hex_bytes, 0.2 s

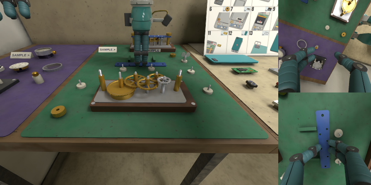R 6 148 381, 0 100 0, 0 0 -100, 17, tips 0 -18 145, 12 17 147, -12 17 146. L -221 4 235, 1 100 -1, 29 -1 -96, 51, tips 0 34 146, 12 -33 147, -12 -34 147. Base. Head 0 37. Camera 166, 0 60 80, 100 0 0

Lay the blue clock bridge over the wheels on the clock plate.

800800800800800800E8D8008328018008388028007E4801800800800800800800988800800800800800800800800800800800800800800
